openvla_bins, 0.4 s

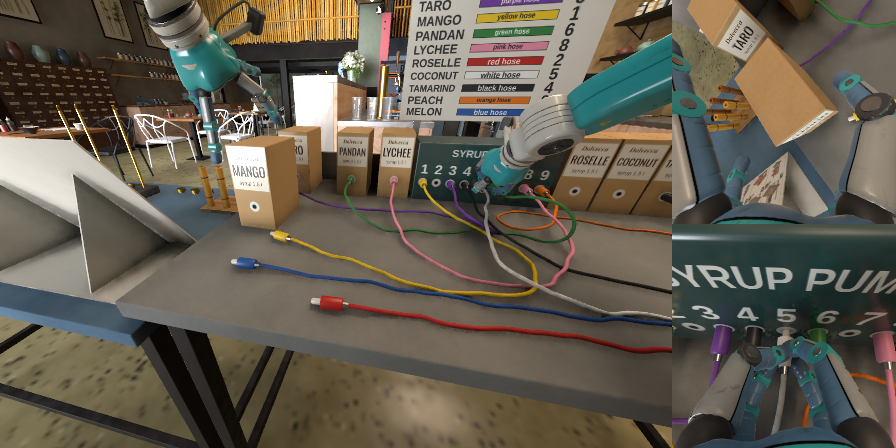R 355 -98 576, 12 24 96, 62 74 -26, 5, tips 0 -1 120, 6 0 122, 0 17 123, -15 0 122. L -161 -183 411, 17 39 91, 97 12 -23, 112, tips 0 63 123, 96 0 109, 0 -63 123, -96 0 109. Base. Head -9 28. Camera 246, 0 -89 -46

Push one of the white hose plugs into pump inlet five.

130 123 138 128 128 128 0 128 128 128 128 128 128 128 128 128 128 128 128 128 128 128 128 128 128 227 128 128 128 128 128 128 128 128 128 128 128 128 128 128 128 128 128
